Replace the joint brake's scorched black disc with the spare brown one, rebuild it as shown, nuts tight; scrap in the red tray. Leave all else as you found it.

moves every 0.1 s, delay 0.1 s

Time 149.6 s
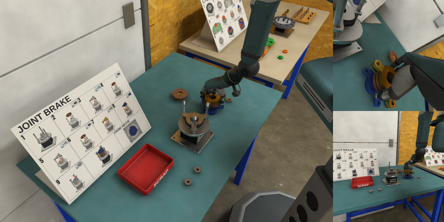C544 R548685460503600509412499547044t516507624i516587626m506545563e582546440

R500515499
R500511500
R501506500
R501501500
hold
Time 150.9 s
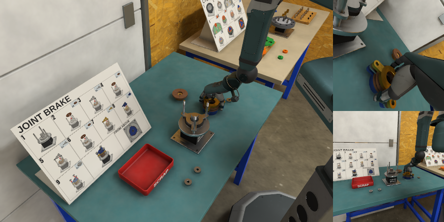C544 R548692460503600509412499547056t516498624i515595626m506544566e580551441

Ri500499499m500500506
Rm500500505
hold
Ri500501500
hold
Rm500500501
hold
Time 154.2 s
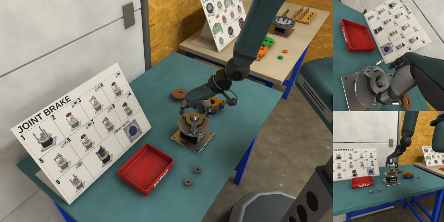C544 R526671420500600509401499511057t516498624i515596625m506543574e576533411

R501517500
R500508500
hold
hold
Rt500505500i500495500
hold
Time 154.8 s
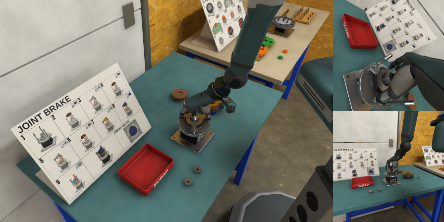C544 R526675420499600509401498511055t516499625i515595625m506543574e574537412

Ri500495500
Rt499504500i500495500
Rt499504500i500495500
Rt500499500i500495500
Rt500504500i500495500
Rt500515500i500485500m500500498
Rt501526498i502476498m500500497
Rt501528497i502474497m500500497
Rt501529497i502473496m500500497
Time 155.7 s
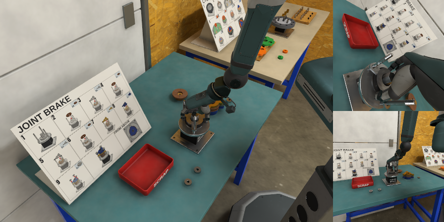C544 R526675420500600509401498511044t515505624i515586625m506543571e574537412

Ri502472496m500500497
Rm500500497
Rm500500497
hold
R500497500m500500497
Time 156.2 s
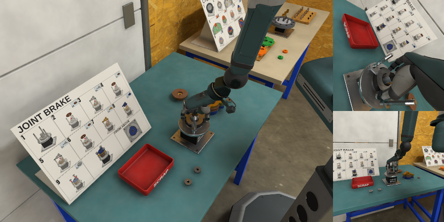C544 R526675420500600509401498511044t515506624i515586625m506543567e574537412

R500491500
R500485500
R501482500m500501498
R500480500
R500479500
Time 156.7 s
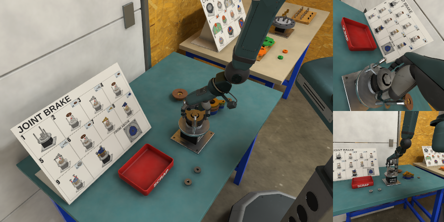C544 R526668420499600509401498511045t515506624i515586625m506544563e577531411

R501479500
R501480500
R500480500
R499480500
R500480500
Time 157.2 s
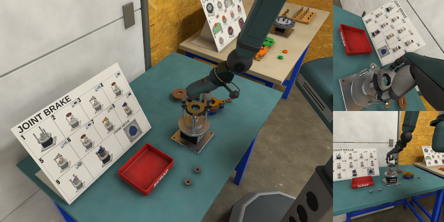C544 R526658420499600509401498511045t515506624i515586625m506544563e583522409

R501480500
R502481502
R503483507500502500500
R507488513500503500500
R511493520500505500500
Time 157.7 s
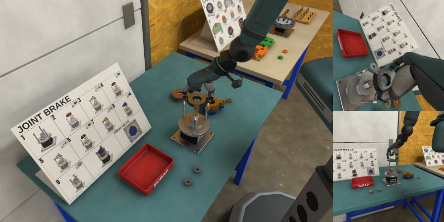C544 R526650422499600509401498513045t515506624i515586625m506544563e588517409

R516497528500507500500
R520498537500510500500
R525500543500512499500
R527500548500513500500
R525506546500512500500
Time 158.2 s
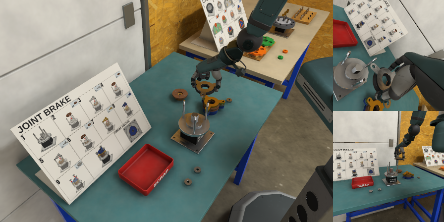C544 R538649441501600509405499531045t515506624i515586625m506544563e594514418

R522517539501510500500
R517531530501507499500
R511543520500505500500
R507548513500503500500
R505545509500502500500
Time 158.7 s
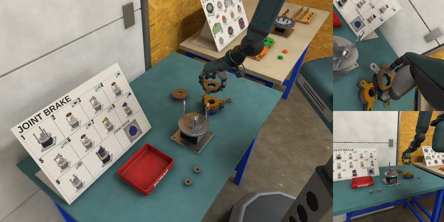C544 R545666454503600508409499542045t515506624i515586625m506544563e588527431

R504535506
R503526503
R502516501
R501507500
R500501500
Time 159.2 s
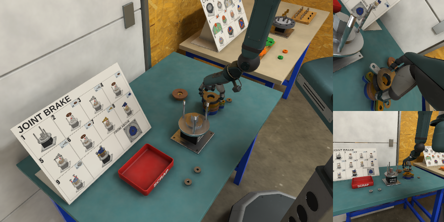C544 R546678456503600509410499543045t515506624i515586625m506544563e583538435

hold
R500499500500500500500
R500503500t503528497m500501500
R500510500
R500515500
R500514500
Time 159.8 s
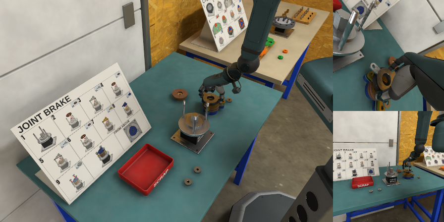C544 R546681456503600509410499543045t516506624i515586625m506545563e582542436

R501510499
hold
hold
hold
hold
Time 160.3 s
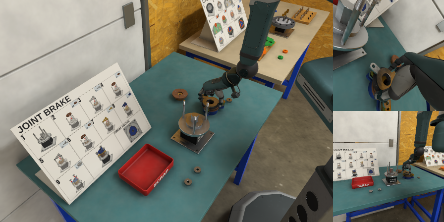C544 R546684456503600509410499543046t516505625i515587625m506545563e581544437

R500500500t500515500i501486500
Rt500501500i500499500
Rt500498500i500502500
Rt500496500i500504500
Rt500493500i500508500m500499503
Rm500499506
Rt499498500i500503500m500500506
Rt499501500m500500506
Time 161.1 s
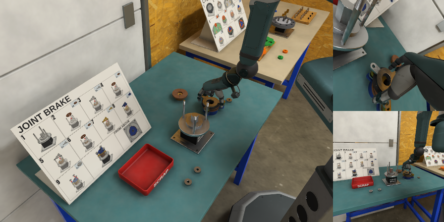C544 R546685456503600509410499543058t516497624i515595625m506544568e581544437

Rm500499505
Rm500499504
hold
hold
R501498502m500500501
R502496503500501500500
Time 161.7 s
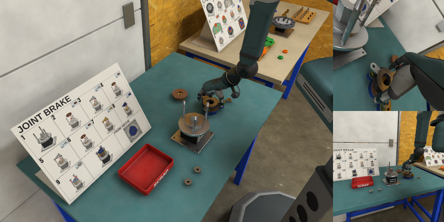C544 R546684456503600509410499543055t515499625i515595625m506543574e581544437

R503496504
R504498505500502501500
R504499507
R503500507500502500500
R503500507
